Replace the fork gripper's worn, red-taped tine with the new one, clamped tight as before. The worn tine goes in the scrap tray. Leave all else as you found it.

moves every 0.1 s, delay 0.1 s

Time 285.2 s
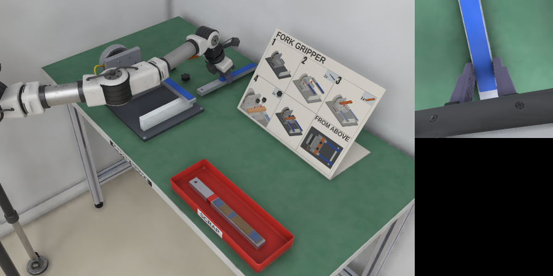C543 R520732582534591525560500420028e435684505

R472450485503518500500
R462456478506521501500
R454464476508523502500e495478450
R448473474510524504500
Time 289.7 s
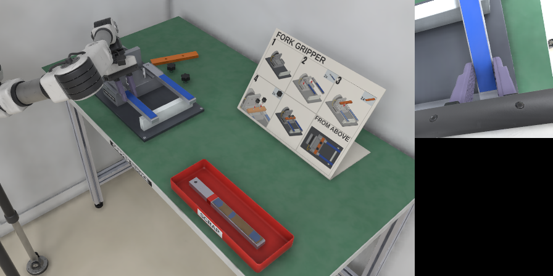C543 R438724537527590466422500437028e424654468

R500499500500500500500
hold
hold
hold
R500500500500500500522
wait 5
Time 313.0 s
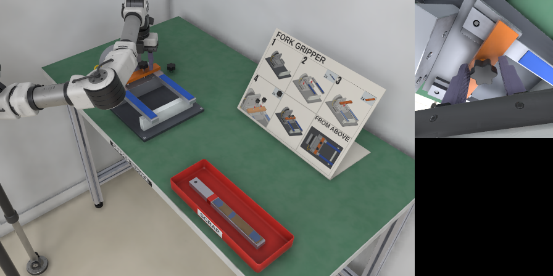C543 R446717571501600499600499503043e433673483

R500500500500441501500
R500500500500441501500e499496499
R500500500500441500500
R500500500500441500500
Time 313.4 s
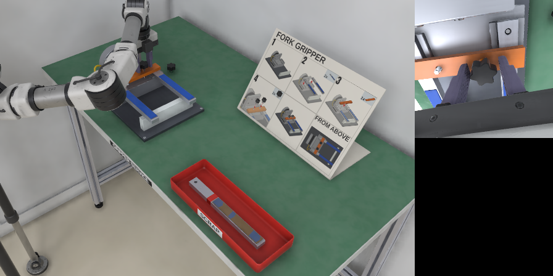C543 R447717571501600499556500583043e433673483

R500501500500441500500e501505501
R501500500500441500500e498492499
R500499500500441500500
R499499500500442500500
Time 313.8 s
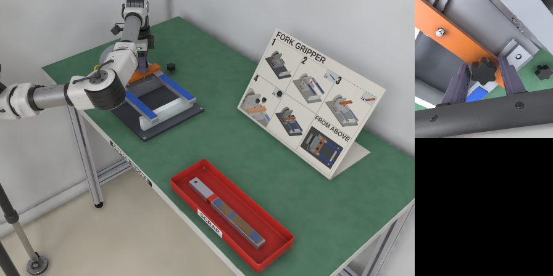C543 R447717571501600499476501597043e433673483

R500501500500452500500
R500501500500466500500
R500500500500479500500
R500500500500487500500
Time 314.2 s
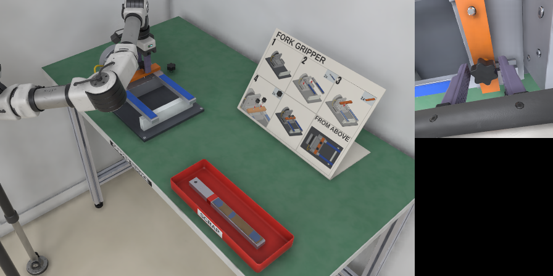C543 R446717571501600499430501572043e434676483

hold
R500500500500498500500
R500500500500500500460
R500500500500500500460
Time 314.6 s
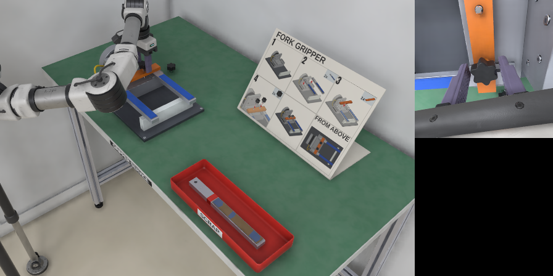C543 R446717571501600499426501568043e434676483

R500500500500500500460
R500500500500500500466
R500500500500502500500
R500500500500518500500
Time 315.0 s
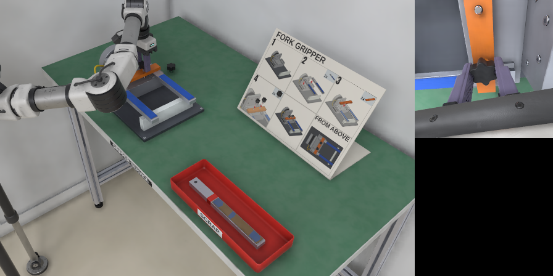C543 R446717571501600499427501568031e434676483

R500500500500540500500
R500500500500554500500
R500500500500557500500
R500500500500557500500
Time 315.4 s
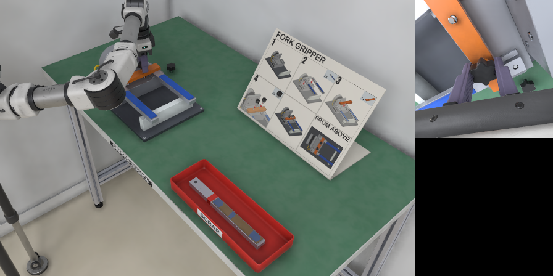C543 R446717571501600499484501599031e433673483

R500500500500558500500
R500500500500558500500
R500500500500558500500
R500500500500557500500
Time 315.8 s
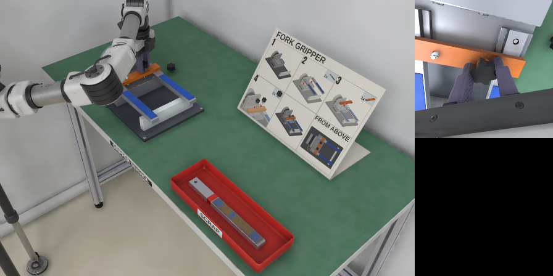C543 R446717571501600499561500579031e432668482

R500500500500557500500
R500500501500558500500
R500500501500558500500
R500500501500558500500e498494500
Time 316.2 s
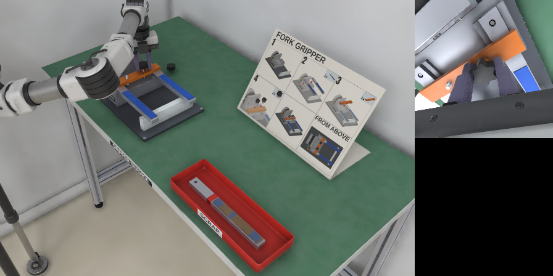C543 R446717571500600499599500511031e430663482

R500500501500557500500e500499500
R500500501500557500500
R501500501500558500500e500499501
R501500501500558500500e500501500
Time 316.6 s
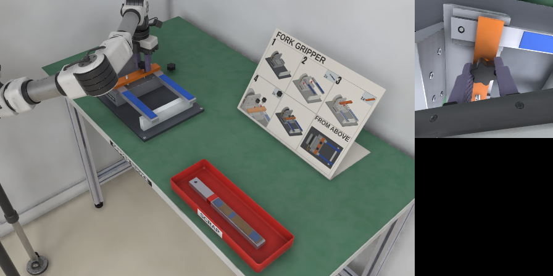C543 R446717571500600499576499435031e430661482

R501500501500558500500
R501500501500558500500e501503501
R501500500500558500500
R501500500500557500500e501502501
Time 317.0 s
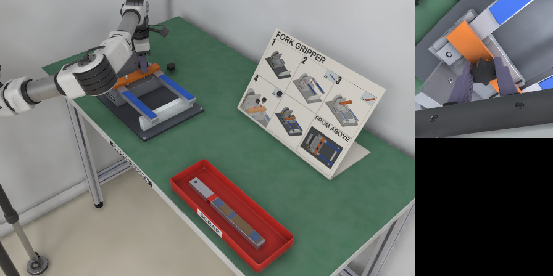C543 R446717571500600500505500400031e430662482

R501500500500557500500e502504501
R501500500500558500500
R501500500500558500500e499497501
R501500500500558500500e501503501
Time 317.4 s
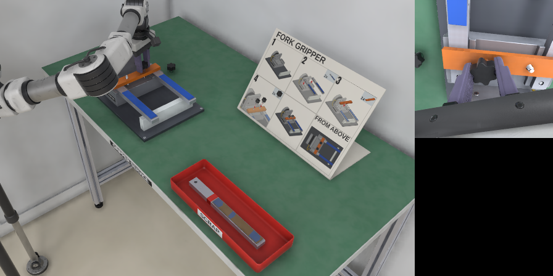C543 R446717571500600500439500421031e430662482

R501500500500556500500
R501500500500539500500
R501500500500518500500
hold
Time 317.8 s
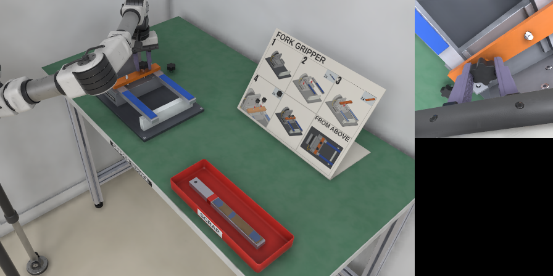C543 R446717571501600500403500475031e429660482

hold
R500500500500500500512
hold
hold
hold
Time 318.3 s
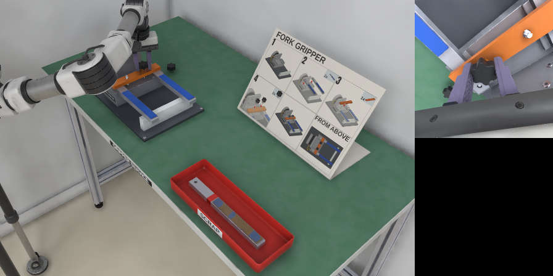C543 R446717571501600500403500475039e429660482

R500500500500498500500
R500500500500481500500
R500500500500459500500
R500500500500445500500
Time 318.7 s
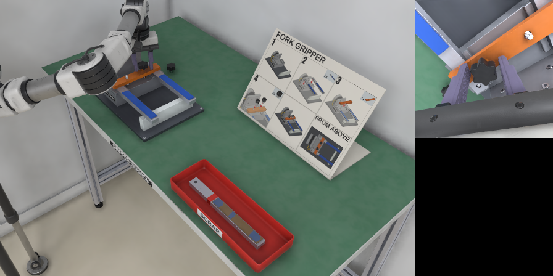C543 R446717571501600500406500466043e430661482

R500500500500441500500
R500500500500441500500
R500501500500441500500e505516501
R501500500500441500500
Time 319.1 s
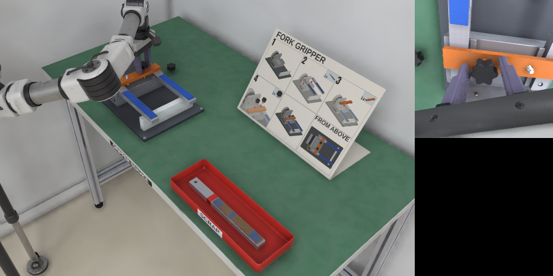C543 R446717571500600500468500405043e432668482

R500500500500440500500
R500500500500440500500
R500500500500441500500
R500500500500441500500
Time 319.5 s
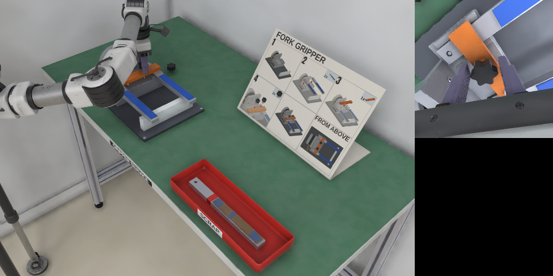C543 R446717571500600499549499413043e433673483

R500500500500441500500
R499500500500441500500e499497499
R500500500500441500500
R500500500500441500500
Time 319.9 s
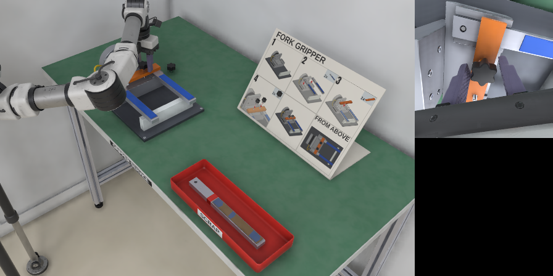C543 R446717571500600499598499478043e433673483

R500501500500441500500e501504500
R500501500501441500500e499495498
R500499500501440500500
R500499499500440500500
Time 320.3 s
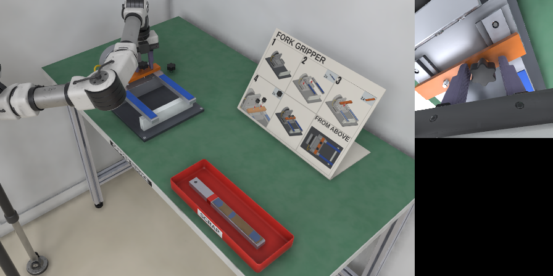C543 R446717571501600500582500558043e433673483

R500500500500441500500e500502500
R500501500500441500500e499495501
R500500500500441500500
R500500500500441500500
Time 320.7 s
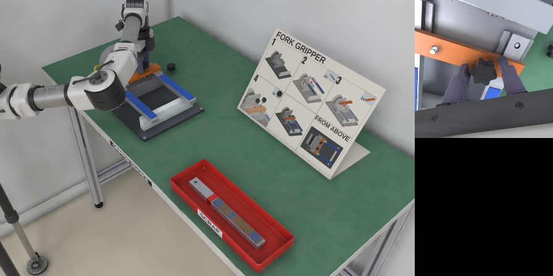C543 R446717571501600500512500599043e433674483

R500500500500442500500
R500500500500452500500e499495500
R500500500500466500500e497487499
R500500500500480500500
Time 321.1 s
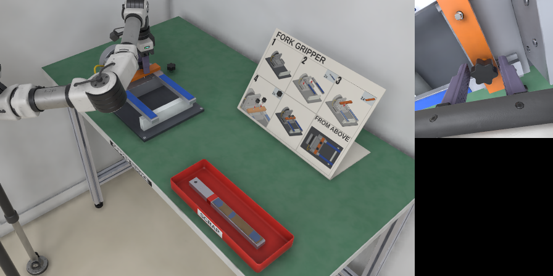C543 R446717571500600500442500582043e433673483

R500500500500488500500
R500500500500494500500
hold
hold
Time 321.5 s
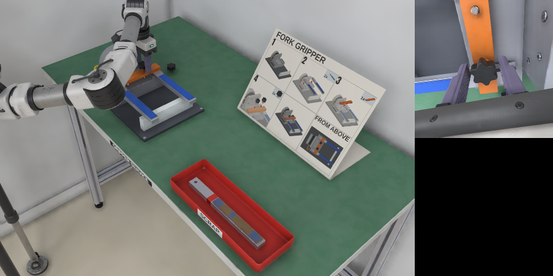C543 R446717571500600500430500571043e433673483

R500500500500500500460
R500500500500500500460
R500500500500500500460
hold
R500500500500500500468
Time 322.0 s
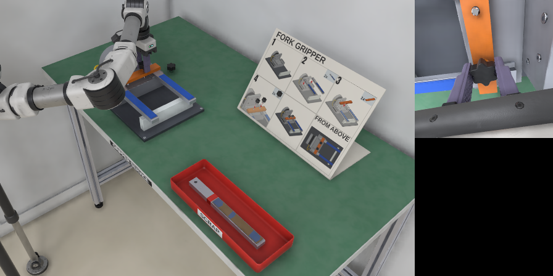C543 R446717571500600500430500571031e433673483

hold
R500500500500501500500
R500500500500518500500
R500500500500540500500
R500500500500553500500
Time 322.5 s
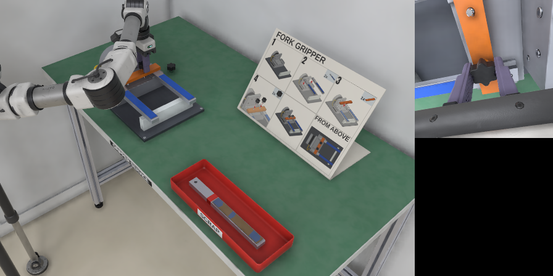C543 R446717571500600500442500582031e433672483

R500500500499556500500
R500500500499557500500
R500500500499557500500
R500500500499557500500
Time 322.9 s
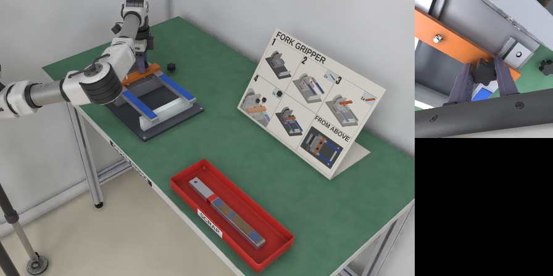C543 R446717571500600500527500596031e431667482

R500500500499557500500
R500500500499557500500
R500500500499557500500e497490501
R500500500499557500500e500499501
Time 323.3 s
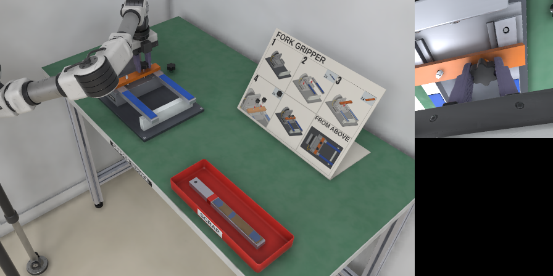C543 R446717571501600500588499547031e430662482

R500500500500557501500
R500500500500557501500e501502501
R500500500500557501500e501502501
R500500500500557501500
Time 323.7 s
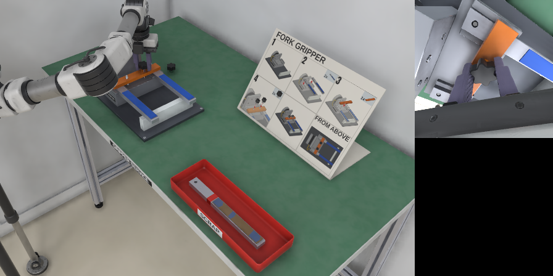C543 R446717571501600500598499479031e430662482

R500500500500557501500e500500501
R500500500500557501500e501503500
R500500500500557501500
R500500500500557501500e501503500
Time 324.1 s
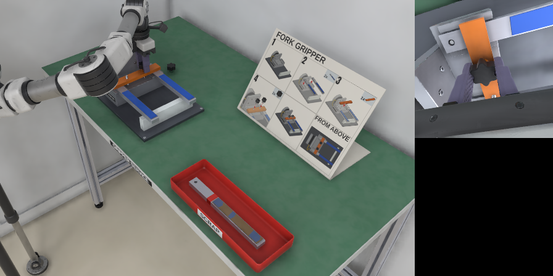C543 R446717571501600499544499410031e429661482

R500500500500557500500e501503499
R500500500500557500500
R499500500500557500500e501502501
R500500500500557500500
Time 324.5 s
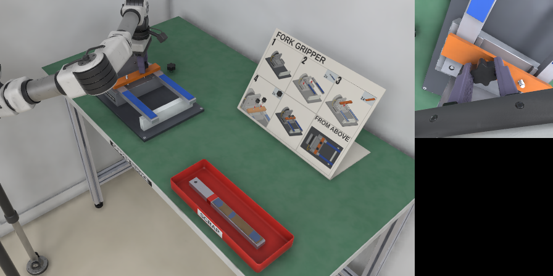C543 R446717571501600499466499406031e430661482

R500500500500557500500e499497500
R500500500500557500500e500501500
R500500500500555500500
R500500500500539500500e500500500
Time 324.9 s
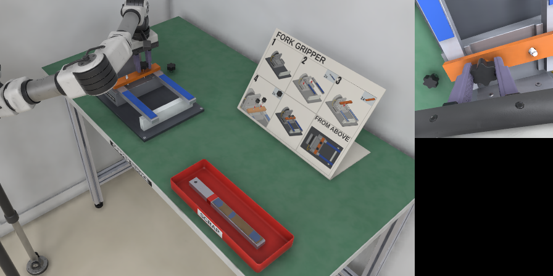C543 R446717571500600499409500459031e429661482

R500500501500518500500
hold
hold
R500500500500500500512
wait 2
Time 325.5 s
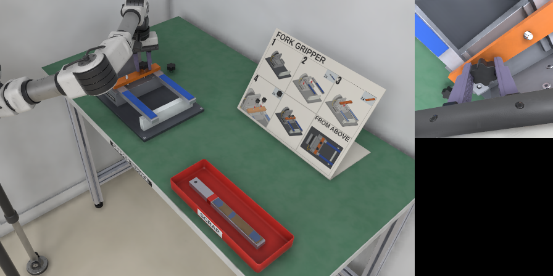C543 R446717571500600499403500474031e430661482

hold
hold
hold
R500500500500498500500
R500500500500482500500
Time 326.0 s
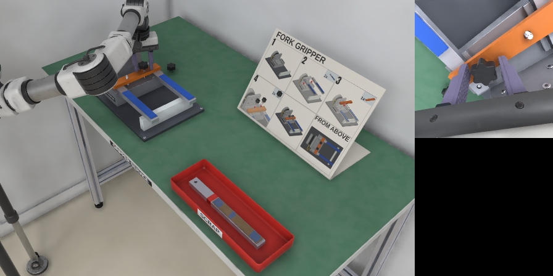C543 R446717571500600499403500474043e430661482

R500500500500461500500
R500500500500447500500
R500500500500444500500
R500500500500444500500
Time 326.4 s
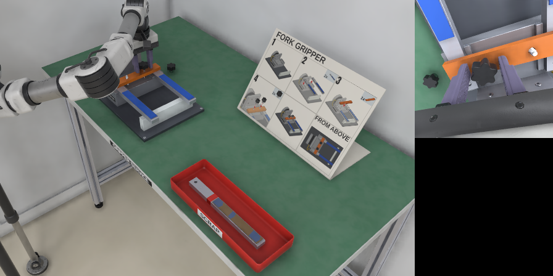C543 R446717571501600499432500427043e431665482

R500500500500444500500
R500500500500444500500
R500500500500444500500
R500500500500444500500
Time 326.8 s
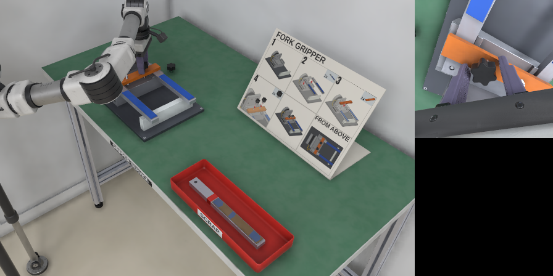C543 R446717571500600499494499400043e432669482

R500500500500444500500
R500500500500444500500e503513501
R500500500500444500500
R500500500500443500500e500500500
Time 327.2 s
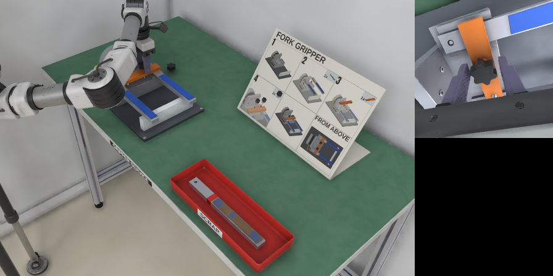C543 R446717571501600499567499426043e433673483

R500500500500443500500e499495499
R500500500500444500500
R500501500500444501500
R500501500500444501500e501504501
